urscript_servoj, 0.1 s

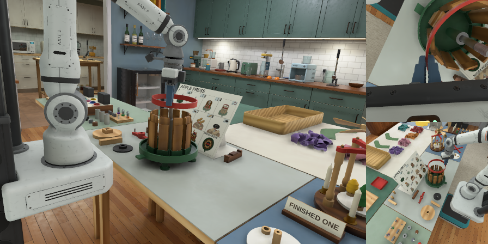R joints 19 -5 127 3 60 -151, 376 -98 258, -1 6 -100, 77 64 3, 4. Torso joints 409. Base. Camera -151 -797 428, 63 73 -26, 77 -63 7
servoj([0.3379, -0.0927, 2.2116, 0.0605, 1.0477, -2.6305])
rq_move(246)
set_torso([0.409])
set_base([0.000, 0.000, 0.0000])

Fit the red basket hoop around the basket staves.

servoj([0.2805, -0.0682, 2.2623, 0.0060, 0.9558, -2.6502])
rq_move(255)
set_base([0.000, 0.000, 0.0001])
